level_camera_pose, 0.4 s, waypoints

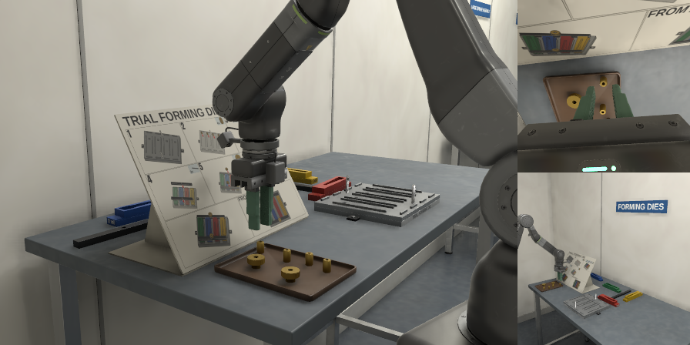R 2 291 948, 0 100 0, 60 0 80, 26. Base. Camera 358, 0 21 98, 100 0 0
R500573487500600500560500580026 B500500500

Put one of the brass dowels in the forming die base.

R500581487500600500560500580026
